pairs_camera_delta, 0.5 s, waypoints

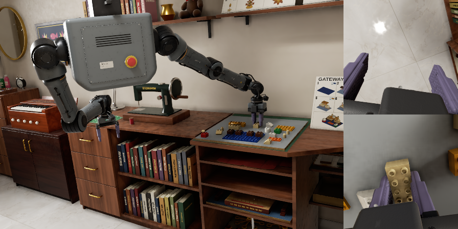R 495 52 1940, 9 96 25, -79 -8 61, 30. L -353 128 1899, 9 96 25, 93 -17 33, 94. Base. Camera 1367, -9 -96 -25

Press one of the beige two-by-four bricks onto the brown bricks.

R: position x=-16 y=-9 z=-42 rotation rx=-2.2 ry=-20.6 rz=-5.4 grip=-30 | L: position x=+0 y=+0 z=+0 | base forward=+0 left=+0 turn_left=+0.0
